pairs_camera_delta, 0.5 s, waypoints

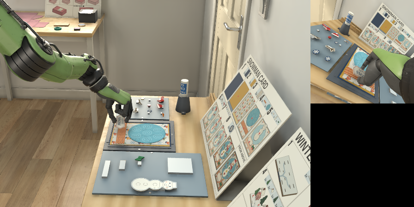R -116 54 1223, 2 90 44, 100 -1 -4, 15, tips 13 25 124, 15 65 125, 6 45 63, -10 43 56. Base. Camera 645, 2 -89 -45

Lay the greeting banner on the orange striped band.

position x=+0 y=-1 z=+3 rotation rx=-0.4 ry=-0.2 rz=-0.2 grip=-15 thumb thumb_x=+0 thumb_y=+11 thumb_z=-3 index index_x=+1 index_y=-9 index_z=-3 middle middle_x=+0 middle_y=-1 middle_z=+1 ring ring_x=+0 ring_y=-1 ring_z=+1
